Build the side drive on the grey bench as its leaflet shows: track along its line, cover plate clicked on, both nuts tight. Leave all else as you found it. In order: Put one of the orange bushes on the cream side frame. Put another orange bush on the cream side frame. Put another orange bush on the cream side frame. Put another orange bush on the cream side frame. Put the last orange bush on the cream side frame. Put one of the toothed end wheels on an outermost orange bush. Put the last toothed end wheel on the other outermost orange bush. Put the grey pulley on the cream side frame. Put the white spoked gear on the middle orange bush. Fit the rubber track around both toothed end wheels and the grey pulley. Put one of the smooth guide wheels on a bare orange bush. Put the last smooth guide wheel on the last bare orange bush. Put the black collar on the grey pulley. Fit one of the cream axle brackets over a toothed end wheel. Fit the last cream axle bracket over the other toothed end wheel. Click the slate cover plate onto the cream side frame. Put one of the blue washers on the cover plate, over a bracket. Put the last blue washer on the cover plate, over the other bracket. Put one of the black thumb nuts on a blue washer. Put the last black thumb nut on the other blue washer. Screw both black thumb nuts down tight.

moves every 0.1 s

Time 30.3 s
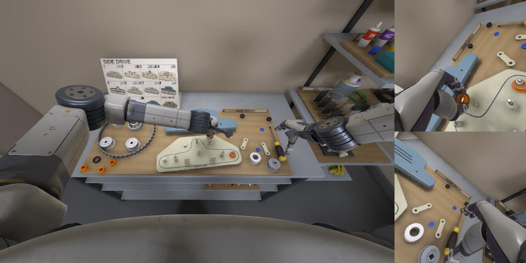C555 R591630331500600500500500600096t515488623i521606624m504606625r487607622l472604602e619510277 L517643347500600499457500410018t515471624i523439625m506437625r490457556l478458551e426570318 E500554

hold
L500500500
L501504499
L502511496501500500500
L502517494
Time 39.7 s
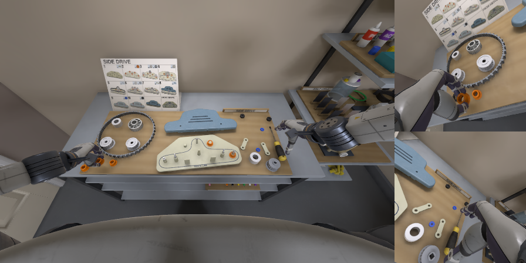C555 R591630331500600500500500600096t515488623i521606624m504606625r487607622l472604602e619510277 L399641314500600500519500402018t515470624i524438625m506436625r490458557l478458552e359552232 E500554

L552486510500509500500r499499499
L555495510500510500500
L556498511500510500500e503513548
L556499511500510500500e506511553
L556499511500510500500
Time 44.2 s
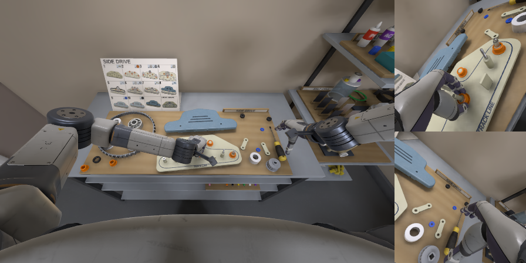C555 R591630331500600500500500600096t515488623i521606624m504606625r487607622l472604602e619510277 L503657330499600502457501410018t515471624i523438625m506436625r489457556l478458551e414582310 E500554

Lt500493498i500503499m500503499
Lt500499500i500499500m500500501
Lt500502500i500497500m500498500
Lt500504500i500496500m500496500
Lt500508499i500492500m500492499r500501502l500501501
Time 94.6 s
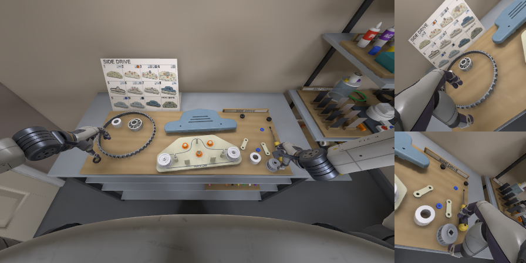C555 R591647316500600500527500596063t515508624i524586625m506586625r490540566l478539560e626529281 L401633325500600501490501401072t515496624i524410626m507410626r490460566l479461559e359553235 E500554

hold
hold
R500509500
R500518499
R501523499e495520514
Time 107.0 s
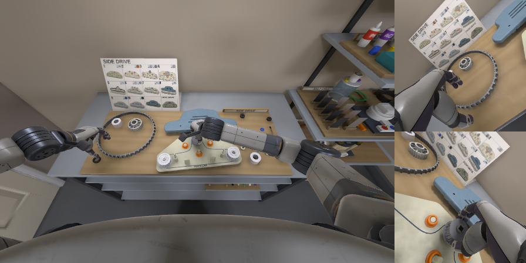C555 R500649346499600500465500594042t515518624i524575625m506575625r490543556l478542551e589603296 L401632325500600501490501401072t515496624i524410626m507410626r490460566l479461559e359553235 E500554

R500511500e500501499
R500510500
R500509500
R500506500
hold
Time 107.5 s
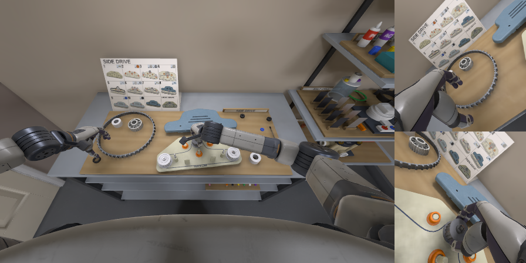C555 R501654346499600500465500594042t515518624i524575625m506575625r490543556l478542551e589604295 L401633325500600501490501401072t515496624i524410626m507410626r490460566l479461559e359553235 E500554

hold
hold
R500500500t501511498i499494499m500495499 L502500509500504500500t500508500i500492500m500492500
Rt500501500i500499500m500499500 L505500520500508500500
Rt500498500i500502500m500502500 L509500535500513500500
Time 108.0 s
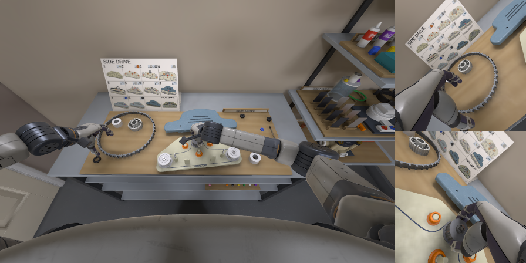C555 R501654346499600500465499594044t515516624i524575625m506575625r490543556l478542551e589604296 L402633330500600501483500401086t515504624i524403626m507403626r490460566l479461559e359553238 E500554

R500499500t500496500i500504500m500504500 L511500545500517500500e503504544
R500491500t500491500i500511500m500511500r500499502l500500501 L512500552500520500500e507502553
R503481500t500491500r500496504l501498505 L512500553500521500500e510500554
R516474497500501500500t500495500i500506500m500506500r500499505l500499503 L513500553500521500500
R531473494500503500500r500497505l501498505 L513500553500520500500
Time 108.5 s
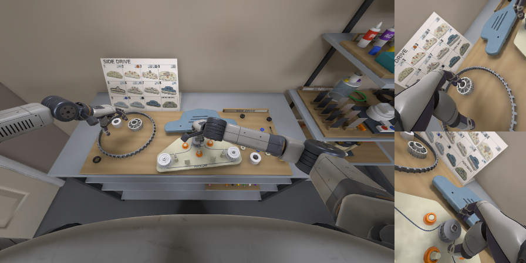C555 R504647345499600500466499594064t515507624i524586625m506586625r490541560l478540555e592601296 L408633356500600500451500413087t515505624i524402626m507402626r490460566l479461559e364555263 E500554

R545479491500504500500r500500506l501499504 L514503554500521500500
R553488488500504500500 L514509552500520500500
R556494488499504500500e547482473 L511523541501516500500
R557494488499504500500l500500501e547477471 L507536528501511500500
R555493488500504499500r500500501 L502537513501506500500
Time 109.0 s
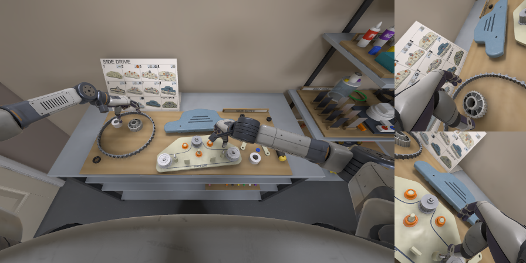C555 R530641339499600500473499596063t515507624i524586625m506586625r490541565l479539559e613593284 L414643376500600499429500429087t515505624i524402626m507402626r490460566l479461559e376564286 E500554

R555493487500504499500 L500528504
R556493487500504500500 L499514500
R557493488500504500500
R557494488499504500500
R556494488499504499500
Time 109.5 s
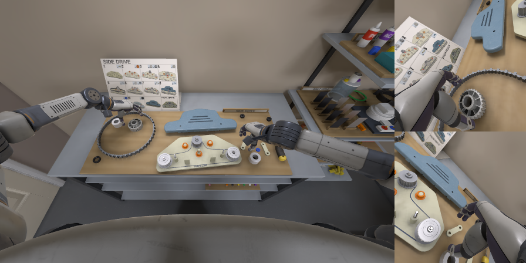C555 R559638333499600500480500598063t515507624i524586625m506586625r490540566l478539559e632580265 L414648377500600500428500430087t515505624i524402626m507402626r490460566l479461559e379568288 E500554

R556494488500504499500
R555493488500504500500
R556493488500504500500
R556494488500504500500
R553494489500504500500
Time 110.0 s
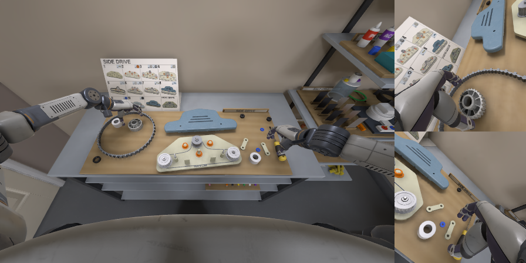C555 R587634327500600501486499599063t515507624i524586625m506586625r490540566l478539559e641560245 L414648377500600500429500430087t515505624i524402626m507402626r490460566l479461559e379568288 E500554

R548495490499504500500
R537496492500503500500
R525497495500502499500
R513499497
hold
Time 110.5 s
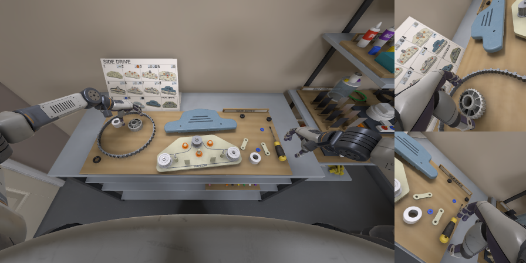C555 R601633324500600500490500600063t515507624i524586625m506586625r490540566l478539559e642548236 L414648377500600500429500430087t515505624i524402626m507402626r490460566l479461559e379568288 E500554

hold
hold
L500509501
L499517501
L499524501e508510506
L499523502500499501500e508510506
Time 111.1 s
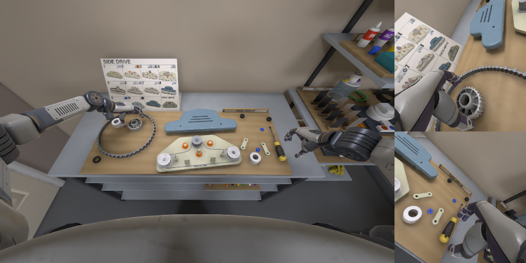C555 R601633324500600500490500600063t515507624i524586625m506586625r490540566l478539559e642548236 L413654377500600500429500430087t515505624i524402626m507402626r490460566l479461559e381571290 E500554

L500521501e507510504
R500500500 L500517500e506510504
L500510499
hold
hold
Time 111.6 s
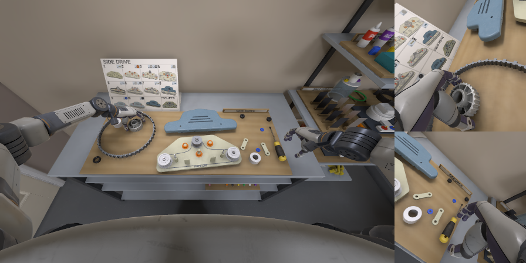C555 R601633324500600500490500600063t515507624i524586625m506586625r490540566l478539559e642548236 L413661377500600500429500429087t515505624i524402626m507402626r490460566l479461559e383575291 E500554

hold
Lt500494501i500504500m500504500
hold
Lt500495500i500504500m500504500
Lt500497500i500504500m500504500
Lt500498500i500504500m500504500
Lt500497500i500504500m500505500
Lt500497500i500504500m500505500
Lt500502500i500504500m500501500
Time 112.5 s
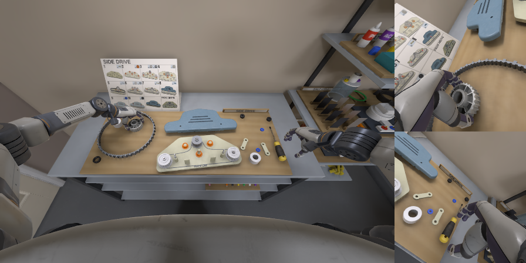C555 R601633324500600500490500600063t515507624i524586625m506586625r490540566l478539559e642548236 L413661377499600500429500429072t515497625i523410626m507410626r490460566l479461559e383575291 E500554

Lt500498500i500501500m500501499
Lt500489500i500503500m500504499r500500498l500500499
Lt501479500i500506500m500509499r500500497l501500497
Lt501479499i499509500m500510499
Lt501479499i499511500m500512499r500500497l501499497
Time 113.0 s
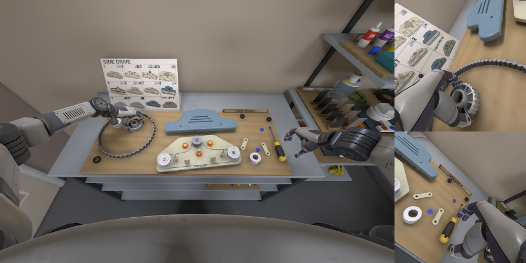C555 R601633324500600500490500600063t515507624i524586625m506586625r490540566l478539559e642548236 L413661377499600500429500429069t515495625i524411625m507411625r490460563l479461557e383575291 E500554

Lr500500497l500500497
hold
Lr500500497l500500498
hold
Lr500499497l500499498
L500495500
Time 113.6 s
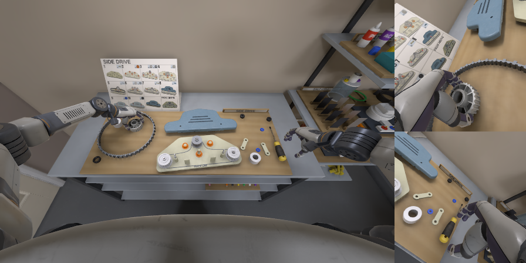C555 R601633324500600500490500600063t515507624i524586625m506586625r490540566l478539559e642548236 L413661377499600500429500429069t515495625i524412625m507411625r491460559l479460553e383575291 E500554

L501486500
L508477497500501500500r499499499l500499499
L521471492500502500500
L534474485500503500500
L544482481500504500500r500499499l500499499e495481500
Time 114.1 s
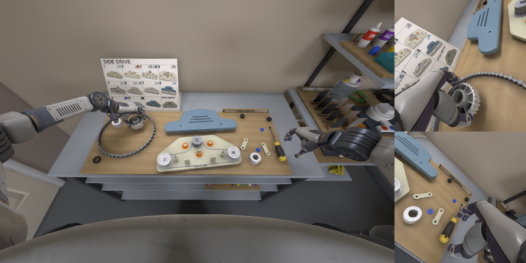C555 R601633324500600500490500600063t515507624i524586625m506586625r490540566l478539559e642548236 L420651374499600500427500431069t515495625i524412625m507411625r490458557l478459552e379568289 E500554

L550488479499504499500e499483503
L552490479499504499500e503485507
L551490479500504500500e505485509
L552490478500505500500e509486513
L552490478500505500500
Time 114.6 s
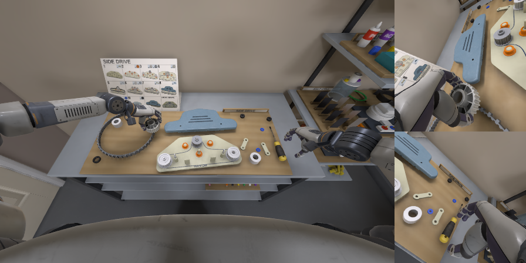C555 R601633324500600500490500600063t515507624i524586625m506586625r490540566l478539559e642548236 L446645363499600500423500437069t515495625i524412625m507411625r490458556l478458551e381559293 E500554

L552490478499504499500
L552491478499504499500
L551490479500504500500
L551490478500504500500e518496517
L552490478500504500500e522498519
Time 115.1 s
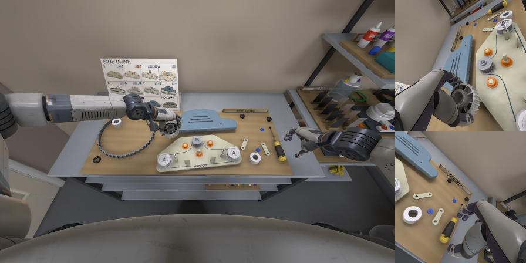C555 R601633324501600500490500600063t515507624i524586625m506586625r490540566l478539559e642548236 L472640352500600500418500443069t515495625i524412625m507411625r490458556l478458551e388556300 E500554

L551490478500504500500e524501519
L551490478500504499500e525505518
L550491479500504499500e527506518
L547492480500504500500e529505518
L539493483500504500500
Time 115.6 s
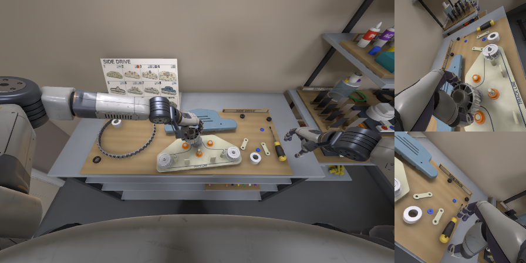C555 R601633324501600500490500600063t515507624i524586625m506586625r490540566l478539559e642548236 L497636342500600500414500449069t515495625i524412625m507411625r490458556l478458551e401558310 E500554

L529494488
L517496493
hold
hold
hold
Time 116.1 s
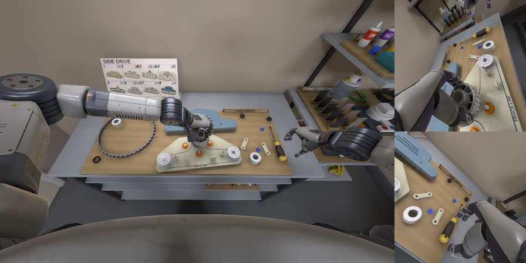C555 R601633324500600500490500600063t515507624i524586625m506586625r490540566l478539559e642548236 L505634338500600500413500451069t515495625i524412625m507411625r490458556l478458551e406559312 E500554

L500500500
L500501499
L499506494
L498511488
L496515482
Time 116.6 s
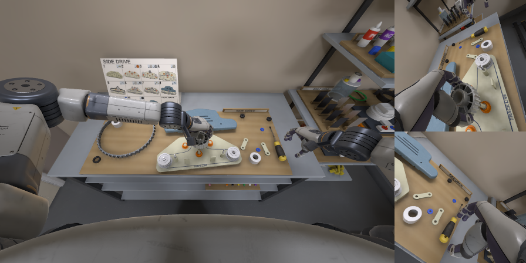C555 R601633324500600500490500600063t515507624i524586625m506586625r490540566l478539559e642548236 L504637335500600500413500450069t515495625i524412625m507411625r490458556l478458551e406561312 E500554

L496517481
L497517486
L499515491500501500500
L500514496
L500513499
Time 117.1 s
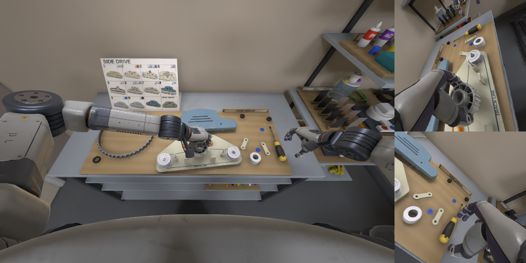C555 R601633324500600500490500600063t515507624i524586625m506586625r490540566l478539559e642548236 L503644330500600500413500451069t515495625i524412625m507411625r490458556l478458551e404567310 E500554

L500512500
L500511500e503505500
L500511500e503505500
L500512500e503505500
L500512500
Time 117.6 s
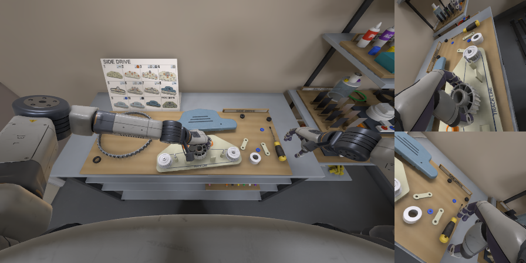C555 R601633324500600500490500600063t515507624i524586625m506586625r490540566l478539559e642548236 L503651330500600500413500451069t515495625i524412625m507411625r490458556l478458551e405571310 E500554

L500511500
L500511500
L500510500
hold
hold
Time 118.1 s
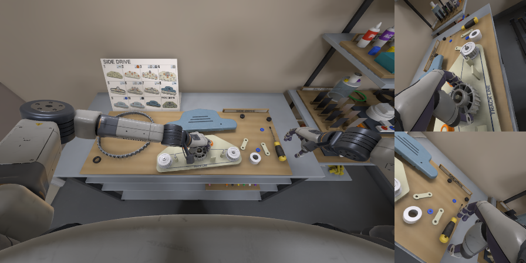C555 R601633324500600500490500600063t515507624i524586625m506586625r490540566l478539559e642548236 L503655330500600500413500451069t515495625i524412625m507411625r490458556l478458551e406574309 E500554

hold
Lt500490500i499505500m500506500
Lt499500500i500500501m500501500
Lt500502500i500498500m500498500
Lt500504500i500496500m500496500
Lt500507500i500491499m500491500r500501502l500501501
Li500493500r500503503l501503503
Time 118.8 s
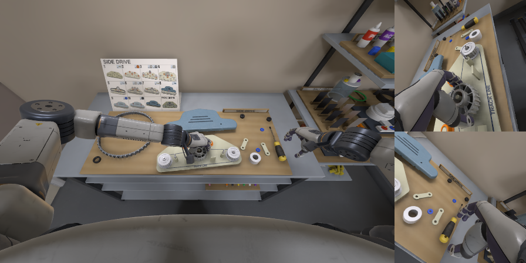C555 R601633324500600500490500600063t515507624i524586625m506586625r490540566l478539559e642548236 L503655330500600500413500451079t515501625i524407626m507406626r490458556l478458551e406574309 E500554

Lr500501506l500501504
Lm500499500r500501504l500501503
Lr500500503l500499504
Lr500500502l501501504
L500495500r500500502l501501504
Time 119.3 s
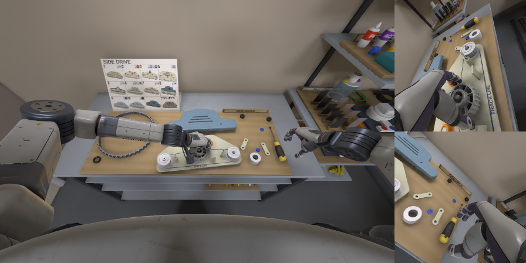C555 R601633324500600500490500600063t515507624i524586625m506586625r490540566l478539559e642548236 L503655330500600500413500451088t515505624i524402626m507402625r490460562l478460557e406574309 E500554

L499485501500499500500r500500502
L494477504500495499500r500500502
L486475507500489498500r500500502
L479479510500484497500
L475487512500481496500
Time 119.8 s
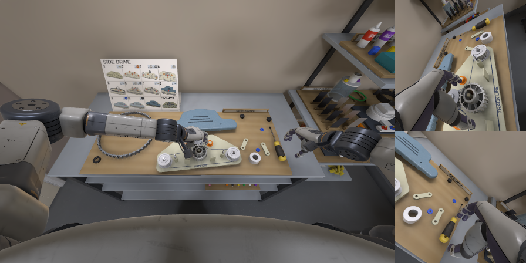C555 R601633324500600500490500600063t515507624i524586625m506586625r490540566l478539559e642548236 L498645332502600500420502440088t515505624i524402626m507402625r490460566l479461559e399571306 E500554

L474493513500480496500
L474496513500480496500e481507483
L475496513500480496500e483504485
L475497512500480496500
L475496512500480496500
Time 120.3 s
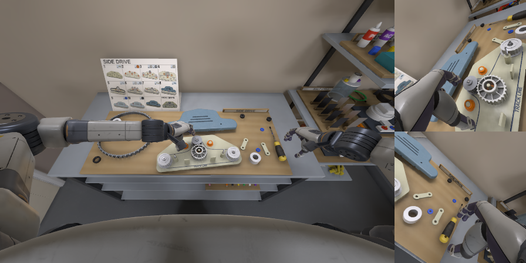C555 R601633324500600500490500600063t515507624i524586625m506586625r490540566l478539559e642548236 L486642339509600502446507416087t515505624i524402626m507402625r490460566l479461559e389574298 E500554

L474496512500480497500
L475496513500480496500
L475496513501480496500
L475496513501480496500
L475496512500480497500
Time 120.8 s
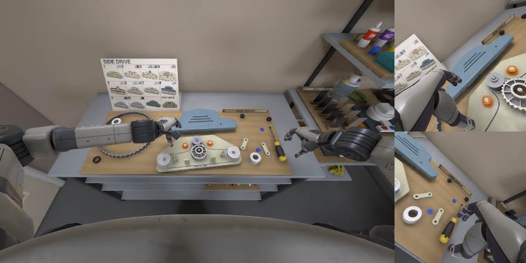C555 R601633324500600500490500600063t515507624i524586625m506586625r490540566l478539559e642548236 L475641345514599506475510404087t515505624i524402626m507402625r490460566l479461559e384577291 E500554

L475497512500480496500
L474496513500480496500e494499493
L474496512500480496500e495498494
L475495512500480497500e496499496
L475497512500480497500e497501496
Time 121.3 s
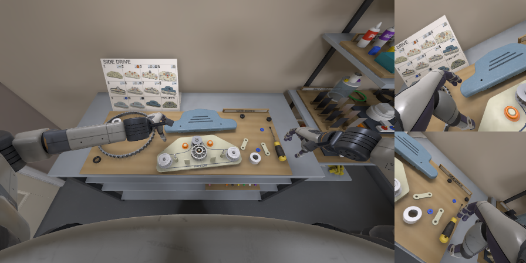C555 R601633324500600500490500600063t515507624i524586625m506586625r490540566l478539559e642548236 L461638352518598513513510401087t515505624i524402626m507402625r490460566l479461559e381577287 E500554

L476497513500480496500
L476496513500480496500
L475496512500480496500
L475496512500480496500
L476496512500480496500
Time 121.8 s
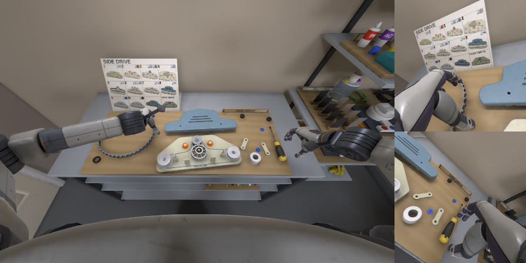C555 R601633324500600500490500600063t515507624i524586625m506586625r490540566l478539559e642548236 L448636358520596519547508412087t515505624i524402626m507402625r490460566l479461559e379578285 E500554

L476495512500480497500
L475496512500480497500e501498502
L476496512501481496500e501498502
L475496513501480496500e502499503
L476496512500481497500
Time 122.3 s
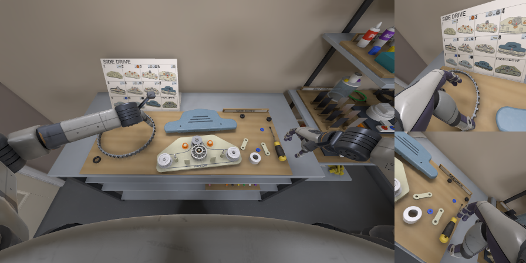C555 R601633324500600500490500600063t515507624i524586625m506586625r490540566l478539559e642548236 L436634365518595526575504434087t515505624i524402626m507402625r490460566l479461559e380578286 E500554

L479496511500483497500
L483497509500485497500
L487498507500488498500
L491499504500492499500
L495499502
